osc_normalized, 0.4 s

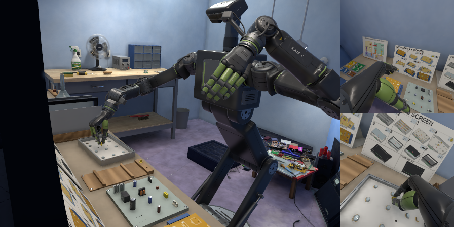R 555 -209 52, 2 27 -96, 100 2 2, 0, tips 15 38 125, 16 55 127, 6 45 64, -10 42 57, -22 41 52. L 438 328 388, 35 -42 -84, -76 -65 1, 96, tips 15 12 123, 21 -106 124, 4 -106 125, -13 -107 122, -28 -104 102. Base. Camera 919 828 513, -55 -78 -29, -82 56 5

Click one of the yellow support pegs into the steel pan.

[0.023, -0.130, 0.011, -0.400, 0.008, 0.073, 0.99, 0.000, 0.000, 0.000, 0.000, 0.000, 0.000, 0.000, 0.000, 0.000, 0.000, 0.000, 0.000, 0.000, 0.000, 0.000, 0.000, 0.000, 0.000, 0.000, 0.000, 0.000, -1.00, 0.000, 0.000, 0.000, 0.000, 0.000, 0.000, 0.000, 0.000, 0.000, 0.000, 0.000, 0.000, 0.000, 0.000, 0.000, 0.000, 0.000, 0.000]
